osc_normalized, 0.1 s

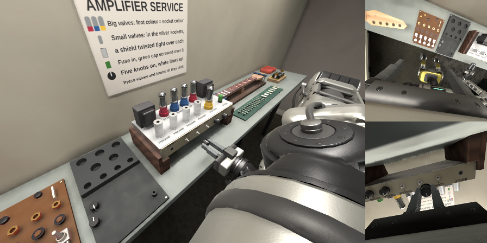R 280 -410 88, 100 -9 0, 9 100 1, 24. L 373 155 578, 0 0 -100, 0 -100 0, 110. Base. Head -48 38. Camera 98 -64 497, 53 -59 -61, -74 -67 0

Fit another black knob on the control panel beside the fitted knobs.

[-0.005, -0.137, 0.001, 0.000, 0.000, 0.000, 1.00, 0.000, 0.000, 0.000, 0.000, 0.000, 0.000, -1.00, 0.000, 0.000, 0.000, 0.000, 0.000]
